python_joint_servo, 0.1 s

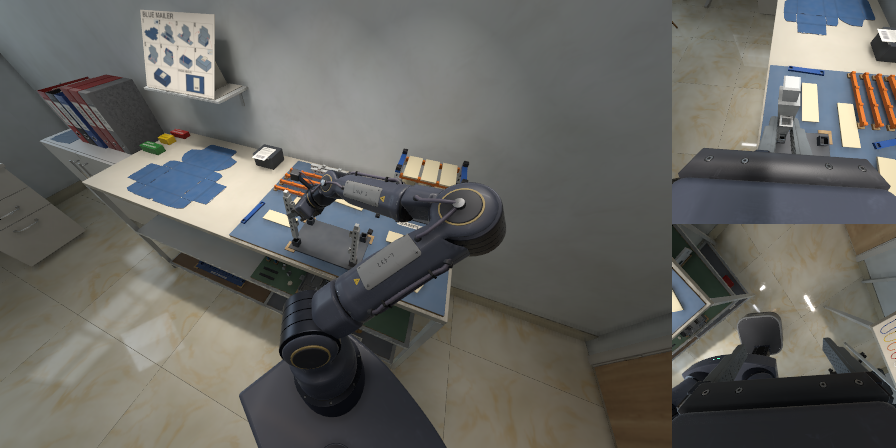R joints 11 3 18 82 -21 97 4, 389 -297 396, 0 0 -100, 0 -100 0, 110. L joints -29 61 -108 119 24 33 47, 216 553 204, -35 61 -71, 87 50 0, 17. Torso joints 575. Base. Head 53 49. Camera 19 62 726, 40 53 -75, 80 -61 0
right.servo_j([0.194, 0.058, 0.311, 1.425, -0.367, 1.696, 0.077])
right.gripper.move(0.110)
left.servo_j([-0.501, 1.057, -1.884, 2.071, 0.426, 0.569, 0.821])
left.gripper.move(0.017)
torso.move(0.575)
base.move(0.000, 0.000, 0.000)
head.move(0.921, 0.850)

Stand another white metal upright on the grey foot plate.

left.servo_j([-0.485, 1.066, -1.856, 2.083, 0.436, 0.542, 0.827])
left.gripper.move(0.000)
head.move(0.918, 0.849)
